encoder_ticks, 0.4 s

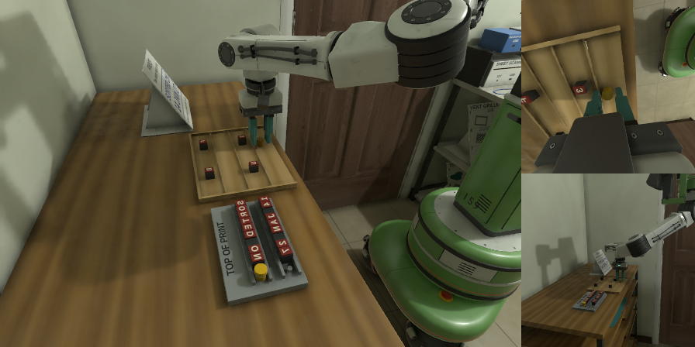R joints -53 66 102 100 -64 -83 34, 740 -29 33, 0 0 -100, -100 -7 0, 27. Torso joints 533. Base. Camera 863 634 412, -15 -79 -59, -98 18 0
1450,2797,3214,3182,1320,1103,2438,27,533,0,0,2048

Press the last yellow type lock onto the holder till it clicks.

1450,2797,3214,3180,1320,1105,2439,0,533,0,0,2048
